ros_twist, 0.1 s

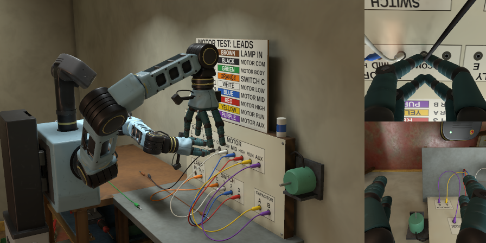R 320 -420 383, 0 0 -100, 0 100 0, 112, tips 19 -66 131, 19 66 131, -19 66 131, -19 -66 131. L 563 -18 229, 98 -1 -21, 1 100 0, 1, tips 18 7 131, 19 -10 130, -19 -5 130, -19 5 130. Base. Camera -314 -1515 691, 45 87 -20, 88 -47 -3

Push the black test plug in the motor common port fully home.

right_twist: {linear: {x: 0.000, y: 0.000, z: 0.000}, angular: {x: 0.00, y: 0.00, z: 0.00}}
right_gripper: {position: 0.112}
right_thumb: {thumb_x: 0.000, thumb_y: 0.000, thumb_z: 0.000}
right_index: {index_x: 0.000, index_y: 0.000, index_z: 0.000}
right_middle: {middle_x: 0.000, middle_y: 0.000, middle_z: 0.000}
right_ring: {ring_x: 0.000, ring_y: 0.000, ring_z: 0.000}
left_twist: {linear: {x: 0.018, y: -0.002, z: 0.011}, angular: {x: 0.00, y: 0.00, z: 0.00}}
left_gripper: {position: 0.000}
left_thumb: {thumb_x: 0.000, thumb_y: 0.000, thumb_z: 0.000}
left_index: {index_x: 0.000, index_y: 0.000, index_z: 0.000}
left_middle: {middle_x: 0.000, middle_y: 0.000, middle_z: 0.000}
left_ring: {ring_x: 0.000, ring_y: 0.000, ring_z: 0.000}
cmd_vel: {linear: {x: 0.000, y: 0.000}, angular: {z: 0.00}}
